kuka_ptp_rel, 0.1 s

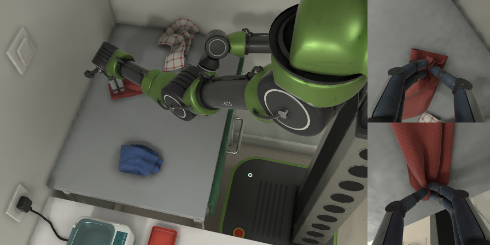R joints -13 -22 116 33 -69 123, 340 -102 163, 0 0 -100, -42 -91 0, 2, tips 0 -11 144, 12 8 145, -12 9 146. L joints -27 40 37 24 -42 143, 653 -110 163, 0 0 -100, 62 -79 0, 4, tips 0 12 144, 12 -9 146, -12 -10 146. Torso joints 684. Base. Camera 139 614 1277, 19 -48 -85, -96 -26 -7

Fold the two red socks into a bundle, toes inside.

R: GRIP(50.6)
R: SET_thumb({thumb_x 0.0, thumb_y -2.5, thumb_z -0.2})
R: SET_index({index_x 0.0, index_y 4.5, index_z 0.0})
R: SET_middle({middle_x 0.0, middle_y 2.1, middle_z -0.5})
L: PTP_REL {A1 0.04, A2 0.06, A3 -0.15, A4 0.07, A5 0.07, A6 -0.10}
L: GRIP(57.7)
L: SET_thumb({thumb_x 0.0, thumb_y 1.9, thumb_z -0.4})
L: SET_index({index_x 0.0, index_y -1.9, index_z -0.4})
L: SET_middle({middle_x 0.0, middle_y -1.7, middle_z -0.5})
